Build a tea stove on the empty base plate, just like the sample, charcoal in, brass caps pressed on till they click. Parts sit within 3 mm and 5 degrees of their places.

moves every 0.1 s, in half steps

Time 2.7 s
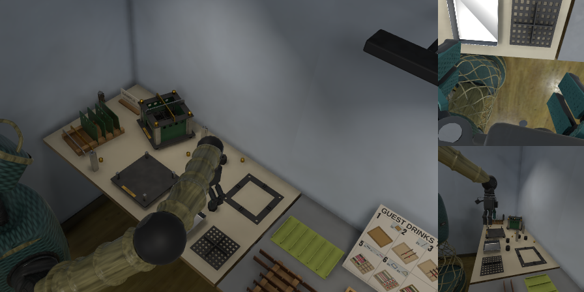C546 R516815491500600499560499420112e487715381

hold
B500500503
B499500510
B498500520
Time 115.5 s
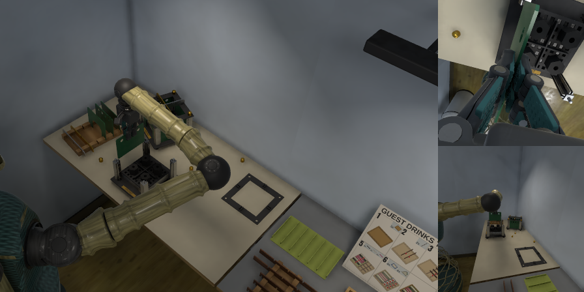C546 R435829574501600499576499435003e520784488

R496508499
R499510499
R499510499
R499514499
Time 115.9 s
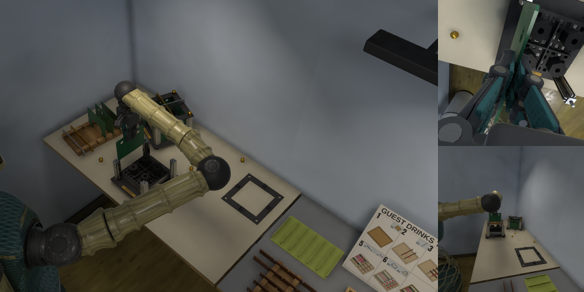C546 R435832574500600499576499435003e520784488

R499522499
R499540499
R499556499
R500564500e503522503
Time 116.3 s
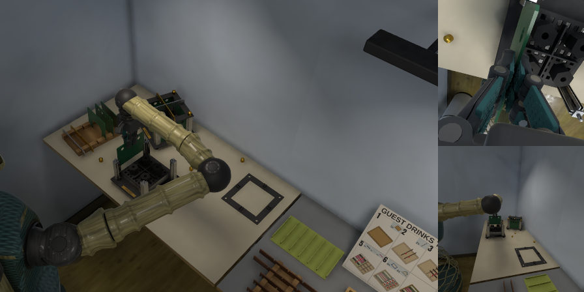C546 R435841574500600499576499435003e521787488

R500564500501500499500e502528507
R499564499
R499560499
R499542499499500499500
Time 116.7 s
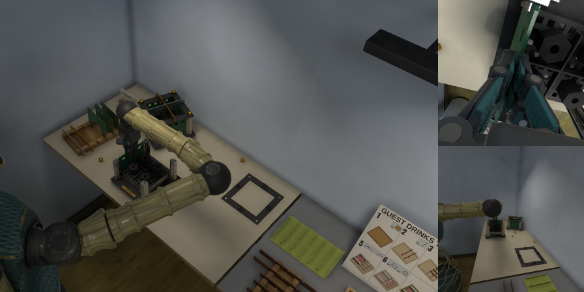C546 R435857574501600500576499435003e522792489

R499520499
R500506500500500500500
hold
R499500499
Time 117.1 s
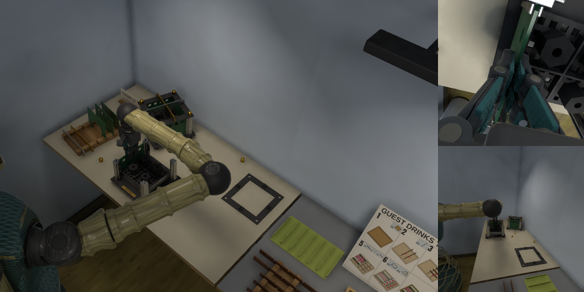C546 R435858574501600499576499435003e522792490

hold
R499502499500500500510
R499502499500500500508
hold
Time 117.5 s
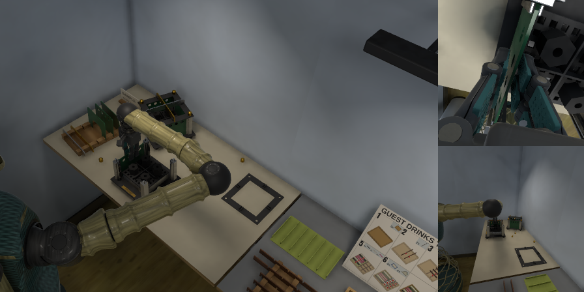C546 R435859574501600499576499435014e522793490

hold
R500494500
R500474500
R497452503501498499518
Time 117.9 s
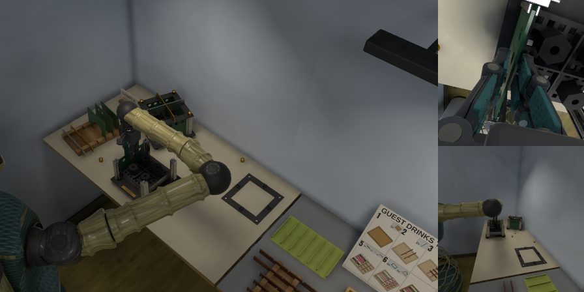C546 R436855574501600499576499435014e522792490

R487440510500490500500e492480509
R479438522500482500500e483480523
R472458532500474500500
R468480539500468500500
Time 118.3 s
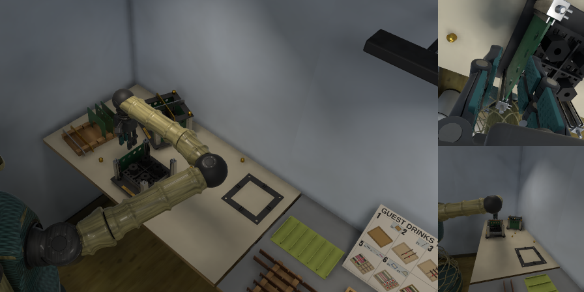C546 R431844580501600500586499448032e518787494

R467490540500466500500
R467494543501466501500
R465494542501466501500
R465494542501466501500e472500543
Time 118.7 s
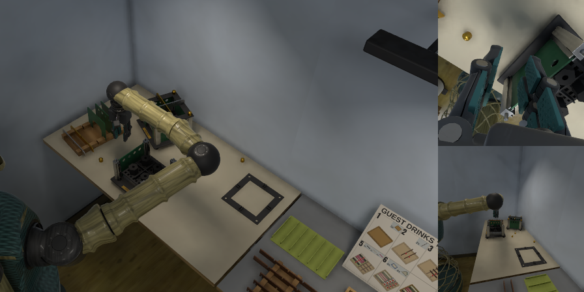C546 R423843589500600500596500473032e512784503

R465494542501466501500e471500541
R465496542501466501500e469494540
R465494542501466501500e468494539
R465494542501466501500e468496539
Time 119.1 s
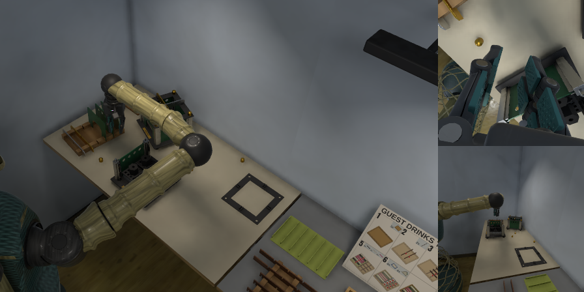C546 R416842598499600500600501499032e505783513

R467496540501466501500e467496537
R467494540500466503500e467498537
R465494539500466503500e465502539
R465494542501466501500
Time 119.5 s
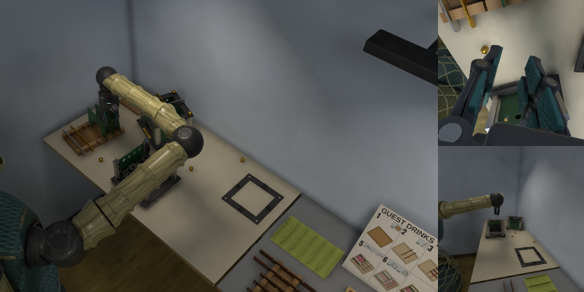C546 R408841607497600499597503525032e497783521

R465496542500466500500
R465494542500466500500
R467494540501466501500
R467496540501466501500e462506533
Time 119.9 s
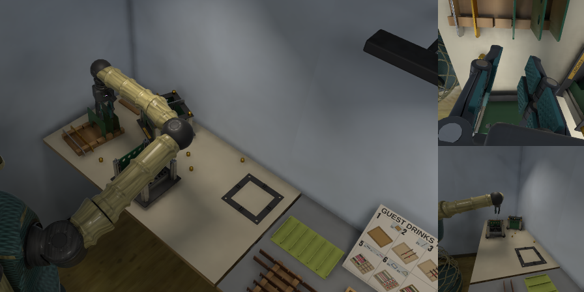C546 R401840616497600497587504550032e488782529

R467500540501468501500e461510535
R468506539500470500500e462512533
R475510529500476500500e471510524
R485516519500484500500
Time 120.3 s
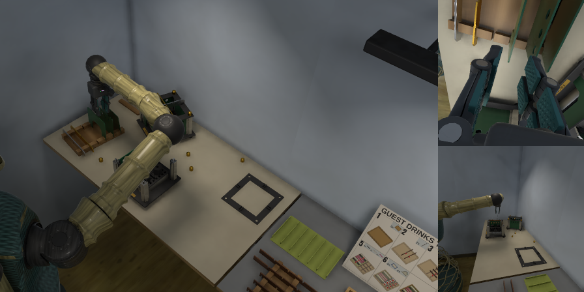C546 R394842624497600496575505567032e479784536

R493510507501492501500
R499502501
hold
hold
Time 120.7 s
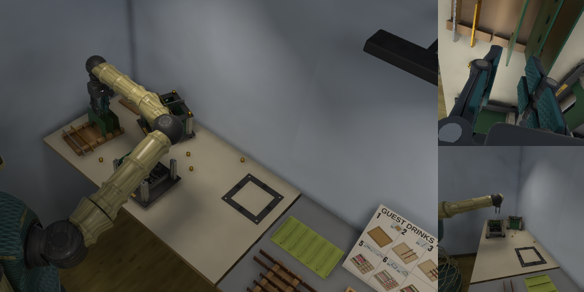C546 R394843624497600496573505568032e479785537

R475520523500500500487
R455542543
R458570537e457532536
R473582522500500500500e475542526
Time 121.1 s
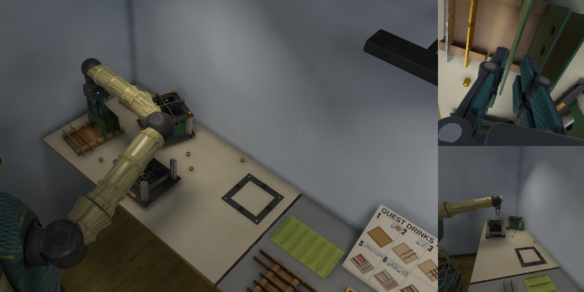C546 R386854631497600496573505568019e471788543

R489568509e489534514
R494548500e496520507
R494524497e500512503
R496506499
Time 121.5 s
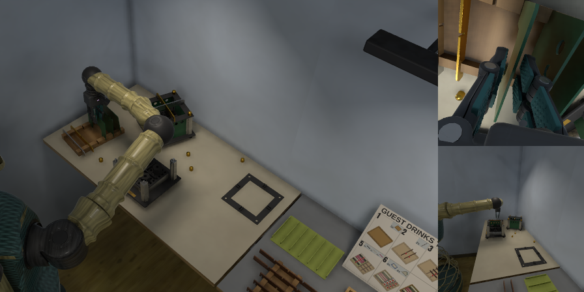C546 R385863632497600496573505568019e470794545

hold
R500500500500500500481
hold
hold
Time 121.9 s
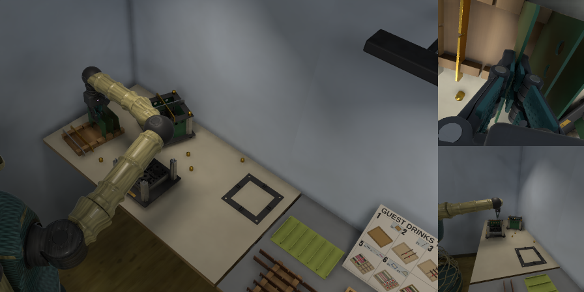C546 R385863632496600496573505568002e470794545

hold
hold
hold
R499478499
R500454497
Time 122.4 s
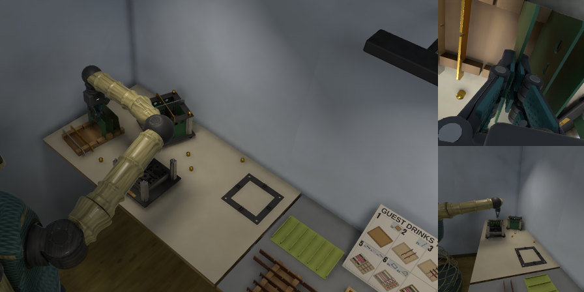C546 R385860632496600496573505568002e469793545

R501430493e503468491
R507422484e510468487
R522432460500498500500e536472471
R539446434500496500500e560476455
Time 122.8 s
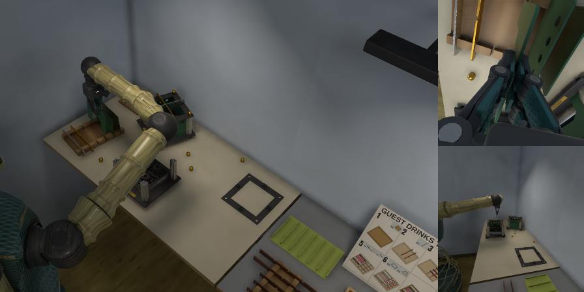C546 R389846625497600497572505569002e473786541

R548454419e571482447
R548456416499498499500e570482442
R547460417500496497500e566484441
R547462417e564490440
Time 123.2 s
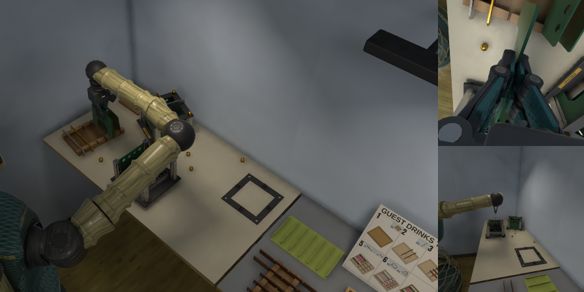C546 R399838610498600498571503571002e489782528

R548462416499498499500e564494437
R550462414499496499500
R550462414
R548462416499498499500e556500431
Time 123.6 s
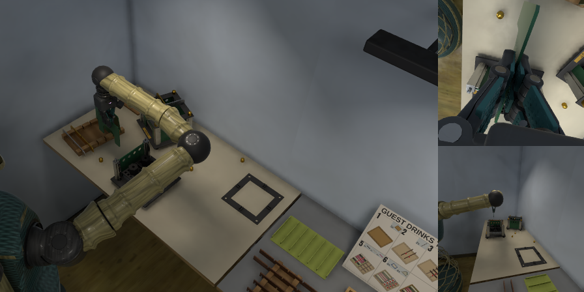C546 R410830591499600498569502572002e503780514

R548464416499496499500e553504431
R548466416500496500500e551510430
R547468414500496500500
R548472413
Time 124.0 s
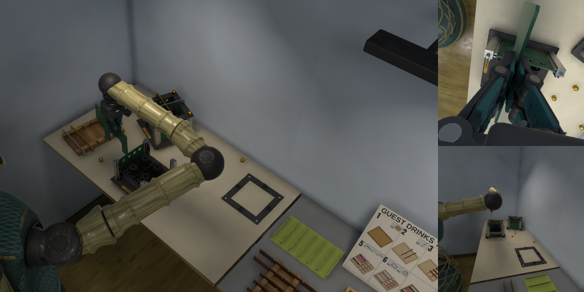C546 R422822570499600499567501574002e515783497

R550476412500498497500
R550482412500496497500
R550496412e543538422
R547512417499498499500
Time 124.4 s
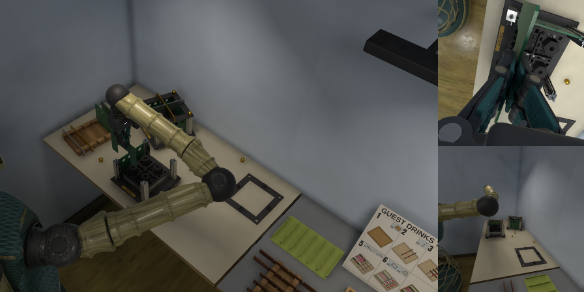C546 R434820551500600500566499575002e525788480

R536536437499498499500
R521548462499498499500
R508534483
hold
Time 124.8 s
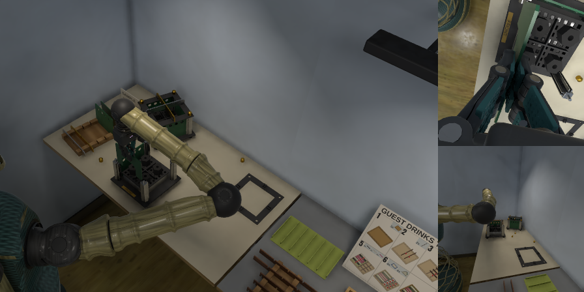C546 R438827544501600500565499576002e530795469

hold
R499496499
R500498500
R497504500
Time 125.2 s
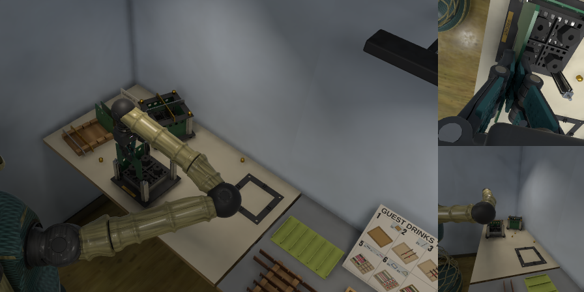C546 R439827544501600500565499576002e530795469

R496508501
R496510501500498500500
R497508500
R499508499
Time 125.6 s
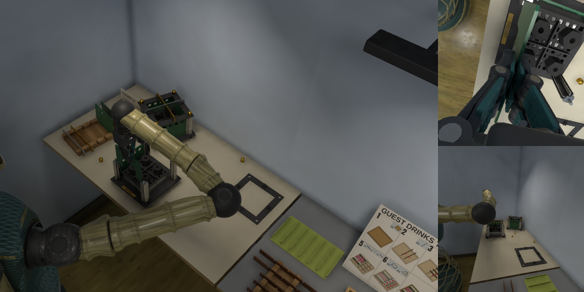C546 R438830544501600500564499577002e530795469

R499510499
R499516499
R499524499
R499542499
